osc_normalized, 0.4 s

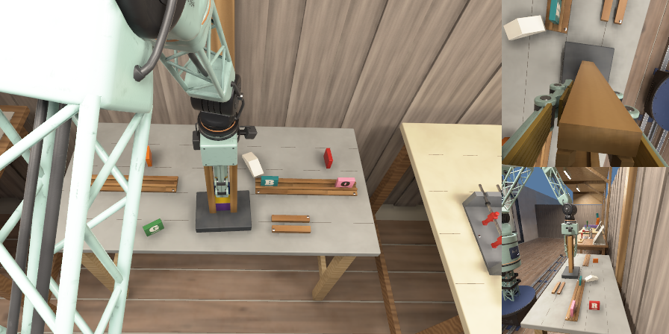R 756 -161 183, 0 0 -100, -100 -4 0, 45. Base. Camera 232 -202 1017, 57 -4 -82, -2 -100 4

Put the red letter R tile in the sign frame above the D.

[0.126, 0.003, 0.187, 0.000, 0.000, 0.000, 0.49, 0.000, 0.000, 0.000]
